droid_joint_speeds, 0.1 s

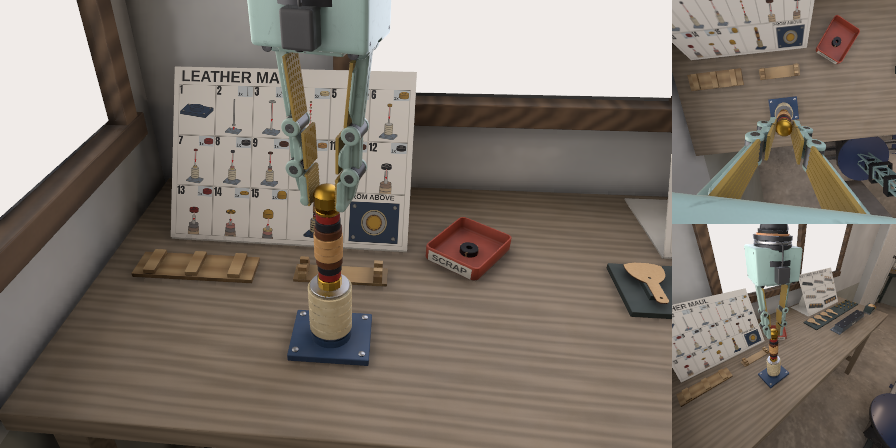R joints -48 50 76 0 53 -117, 655 692 251, 0 0 -100, -26 -97 0, 30. Torso joints 228. Camera 113 623 562, 83 9 -56, 10 -100 -2

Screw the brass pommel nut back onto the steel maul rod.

[0.00, 0.00, 0.01, 0.00, -0.01, 1.48, 1.00, 0.000]
